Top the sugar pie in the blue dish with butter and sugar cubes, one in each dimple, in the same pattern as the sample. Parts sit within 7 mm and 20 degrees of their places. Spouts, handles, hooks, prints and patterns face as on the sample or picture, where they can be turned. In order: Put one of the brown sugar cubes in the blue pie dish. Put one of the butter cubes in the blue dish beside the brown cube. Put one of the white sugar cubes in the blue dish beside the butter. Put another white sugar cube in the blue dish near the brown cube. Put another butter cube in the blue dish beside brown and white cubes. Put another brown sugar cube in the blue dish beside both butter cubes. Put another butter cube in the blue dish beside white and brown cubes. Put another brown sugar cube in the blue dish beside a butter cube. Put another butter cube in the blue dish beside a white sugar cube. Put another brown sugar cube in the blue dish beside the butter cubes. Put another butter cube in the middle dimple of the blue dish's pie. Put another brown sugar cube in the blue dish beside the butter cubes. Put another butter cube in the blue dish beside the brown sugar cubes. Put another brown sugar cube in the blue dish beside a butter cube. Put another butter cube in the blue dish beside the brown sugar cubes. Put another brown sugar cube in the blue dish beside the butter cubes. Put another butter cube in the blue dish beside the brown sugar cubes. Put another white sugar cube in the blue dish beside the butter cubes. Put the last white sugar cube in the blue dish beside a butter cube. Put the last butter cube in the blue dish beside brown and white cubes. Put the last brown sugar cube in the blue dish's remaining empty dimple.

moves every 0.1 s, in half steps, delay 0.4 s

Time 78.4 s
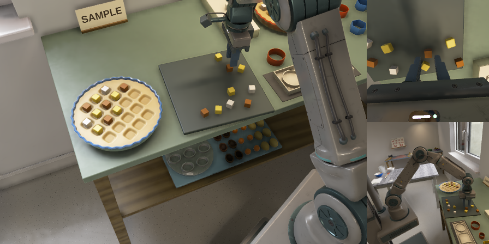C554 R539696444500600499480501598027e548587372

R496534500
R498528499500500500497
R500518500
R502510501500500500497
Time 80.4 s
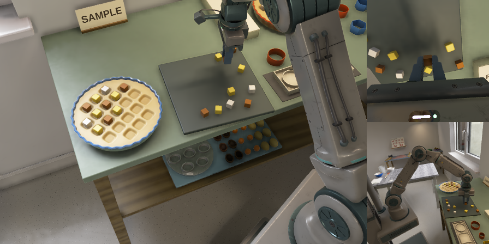C554 R533693441500600499489501599017e546586369

R395500451498526499500
R395500451499526502500
R395502451499526502500
R397504450500526500500e447524468
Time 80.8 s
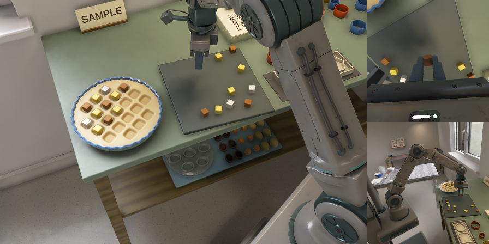C554 R512689431500600500508500600017e536585360

R402510453500526500500e447528468
R408512456499526502500e453528474
R425514466499526502500
R442516473500526500500
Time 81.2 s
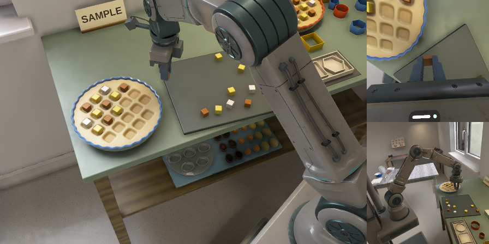C554 R489689421500600499528501596017e527588354

R464518482500522500500
R480516491500514500500
R494510499500508500500
R498504499
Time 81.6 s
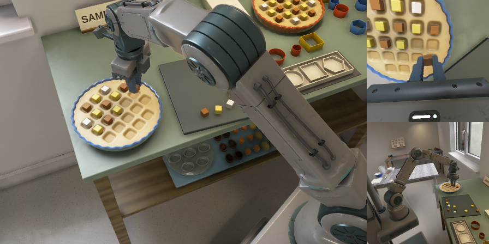C554 R470691412500600499546501589017e516594348

hold
hold
R500512500
R500526500
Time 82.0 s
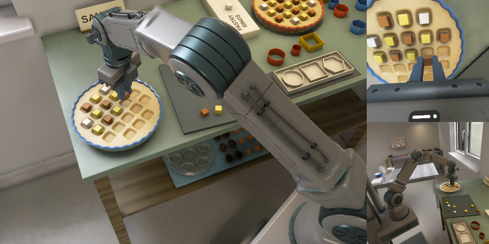C554 R465694409501600499556500583017e512597347

R500530500
R500524500
R500516500
R500510500500500500511
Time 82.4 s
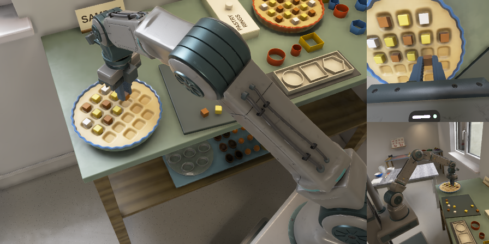C554 R464695409501600499556500583017e512598347

hold
hold
hold
hold
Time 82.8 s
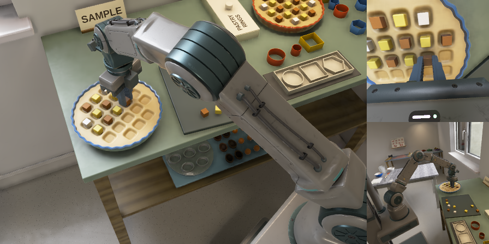C554 R464701409501600499556500583017e511600348

hold
R500484500
R502470501
R515460510499504502500
R534462521500510500500
R557468538500514500500
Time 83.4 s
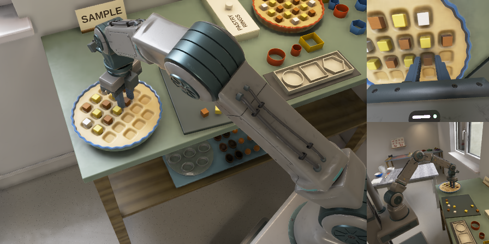C554 R464701409501600499556500583028e511600348

R575476550500516500500
R589484563500516500500e529486525
R594492566500516500500
R594496565500516500500
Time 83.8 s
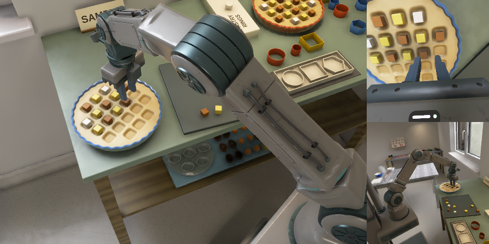C554 R468694411500600499559501581028e514596348

R597496565500516500500
R597498565501516498500
R594502565501516498500
R594504565500516500500e524512543
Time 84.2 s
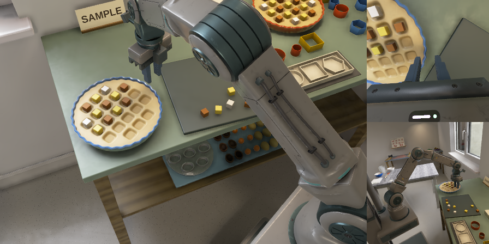C554 R485690423500600499568501573028e520593353

R595506564500516500500
R586508559500516500500
R577512551500518500500
R561516543501516498500
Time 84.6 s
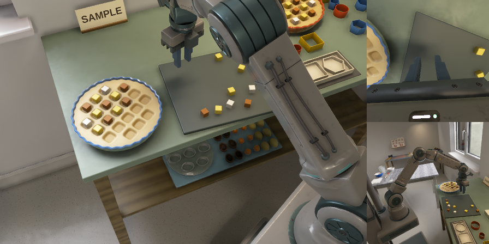C554 R506690437500600499576500565028e527592362

R546520532501516498500
R528520520500514500500
R515516510500510500500
R505510503
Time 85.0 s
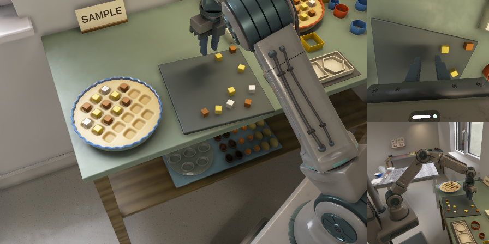C554 R522691449500600499583501556028e533596371

hold
hold
hold
R497514501500498500500
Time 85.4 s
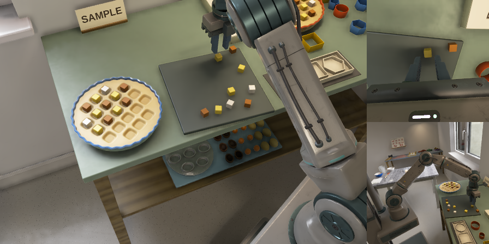C554 R531696455500600499589500546028e535599376

R497530501
R499534502500498500500
R500528500500498500497
R500518500
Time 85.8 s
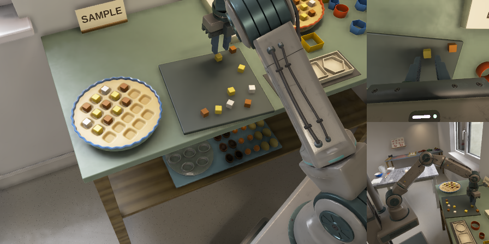C554 R531696455500600499589500546028e535599376

R500508500
R500502500502500501497
hold
R498500499500500500497
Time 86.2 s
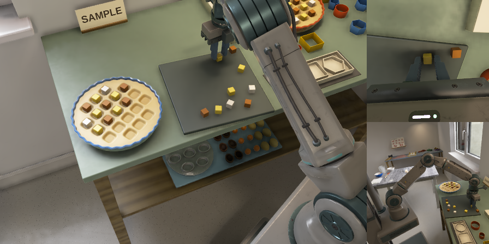C554 R531703455500600499588500547025e534602378

hold
R500500500500500500497
hold
hold
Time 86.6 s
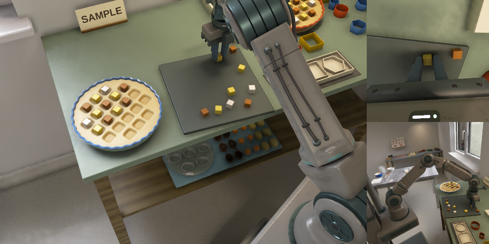C554 R531703455500600499588500547019e534602378

R500484500
R498468499
R489452494500496500500
R476446485500490500500
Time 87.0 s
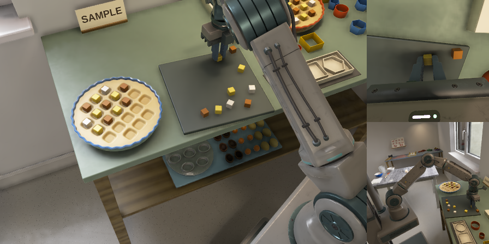C554 R531704455500600499588500547017e534602378

R448450467500484500500e483472461
R420462447500482500500e470476451
R405476441500482500500
R403488440500482500500
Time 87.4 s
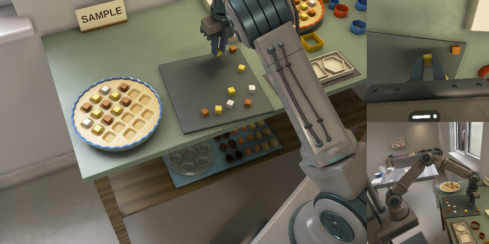C554 R529696454500600499587500549017e535600376

R403494440500482500500
R401498439498482499500
R401500439498482499500
R401502439499482502500
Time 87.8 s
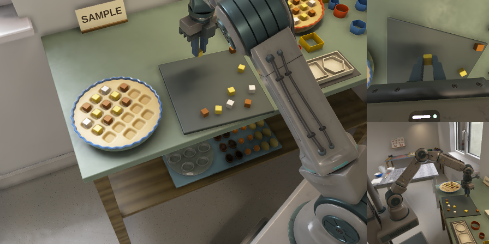C554 R513689444500600500580500560017e530594367

R404506438499482502500e465510465
R410510444500482500500
R423516453500482500500
R441518463499482502500
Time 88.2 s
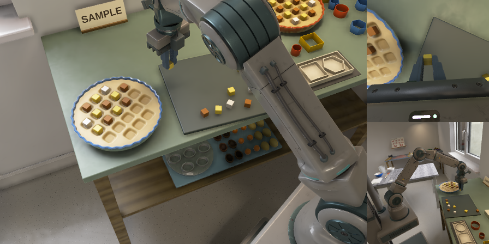C554 R491688431501600499571500570017e524593358

R462518477499486502500
R480518487500490500500
R493512496
hold
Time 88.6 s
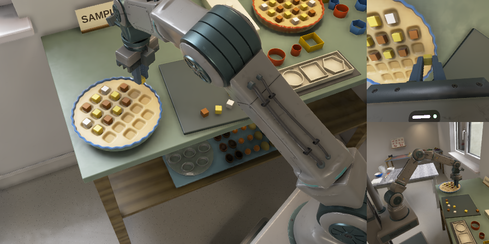C554 R474691419500600499561501579017e517596352

hold
R502514501
R500526500
R500530500
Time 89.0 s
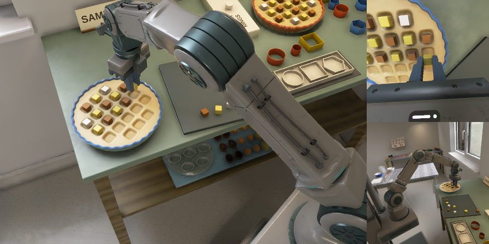C554 R470694417500600499556501583017e514598351

R501524498
R501516498
R500508500500500500510
hold
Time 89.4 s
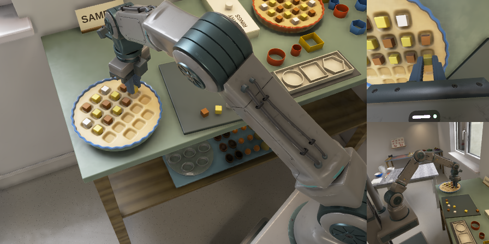C554 R470698417500600499556501583017e514599352

hold
hold
hold
hold
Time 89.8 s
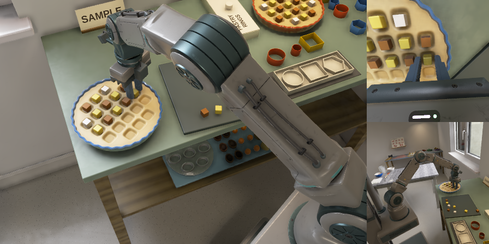C554 R470701417500600499556501583027e513600353

R500484500
R504468502
R522460514500504500500
R545462530500510500500
R571472546500514500500
R588480555500516500500e530482521
R597488560500516500500e528488527
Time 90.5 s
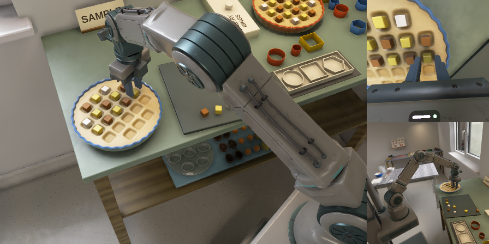C554 R470697417500600499556501583027e514599352

R596492562500516500500
R598496563500516500500
R598498563500516500500
R598500563501516498500
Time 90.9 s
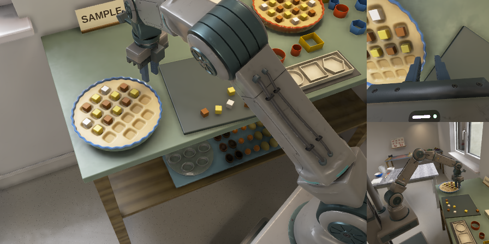C554 R484691426500600499564501577027e520595355

R598502563501516498500
R598504563500516500500
R596504562500516500500e530518546
R593508560500516500500e528524545
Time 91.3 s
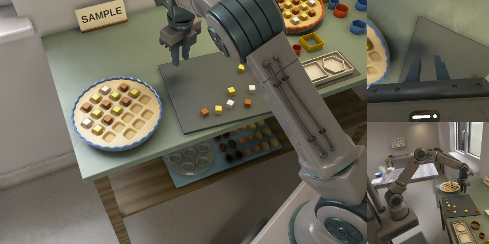C554 R504690439500600499572501569027e527593363

R585514553500516500500
R571516546501516498500
R554518534501516498500
R532520520500512500500
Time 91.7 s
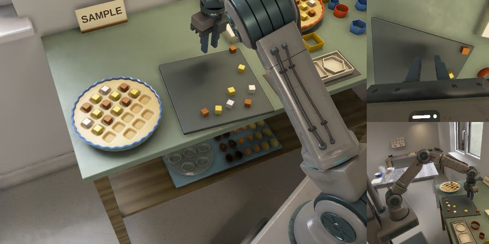C554 R525690453500600499580501560027e534596373

R518518512500508500500
R507510504500506500500
R500504500
hold
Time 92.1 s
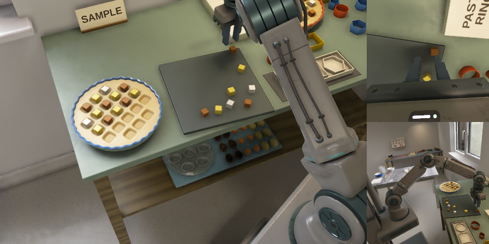C554 R540694462500600499587500550027e540601381

hold
R498514499500498500500
R498528499500496500500
R500534500
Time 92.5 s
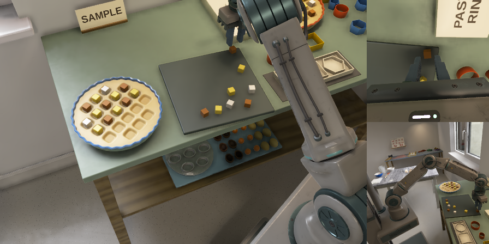C554 R543696464500600499589501546027e541603383

R500528500502498501497
R500518500502498501496
R500508500
R500504500500500500497
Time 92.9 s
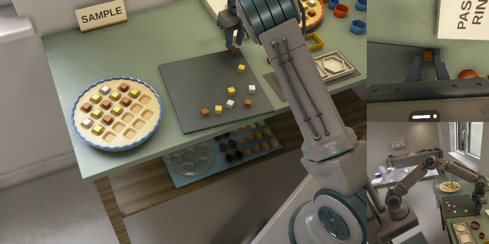C554 R543700464500600499588500547027e540605384

hold
R500500500500500500497
hold
R500496500500500500497
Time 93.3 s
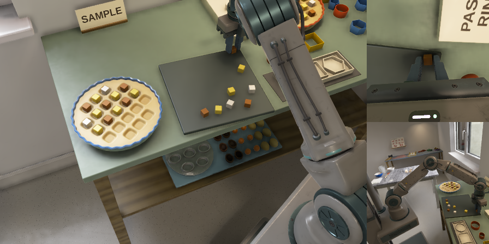C554 R543704464500600499588501548020e540606385

R500486500
R498472499
R491456491500498500496
R479448479500494500509
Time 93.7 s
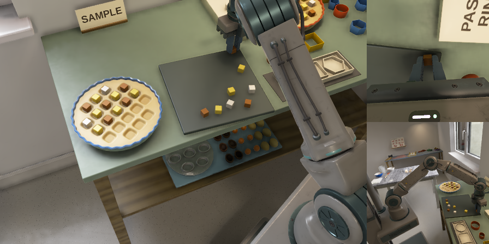C554 R543704464500600499588501548017e540606385

R455454457500490500500
R434466437498488499500e468460441
R421476424498488499500e462462436
R420484422500490500500e468464434
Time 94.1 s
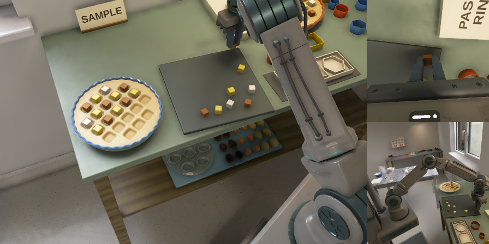C554 R541697463500600500587501549016e540603383

R418490421500490500500
R416492420500488500500
R416494420500488500500
R418496421498488499500
